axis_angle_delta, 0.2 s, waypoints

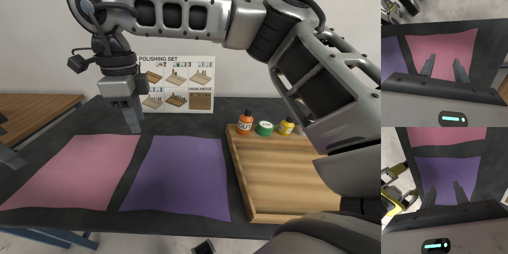R 408 -20 205, -1 0 -100, 95 -30 0, 41. L 437 255 168, 0 0 -100, 67 74 0, 44. Base. Head -24 39. Camera 118 -35 397, 71 -32 -63, -41 -91 0

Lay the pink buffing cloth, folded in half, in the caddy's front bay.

right position: 1.2 1.7 -1.3; rotation: 0.03 -0.02 -1.00 0.8
left position: 1.9 0.6 -0.7; rotation: -0.03 -0.04 -1.00 9.5
base: 0.0 0.0 0.0
head: 0.1 -0.1
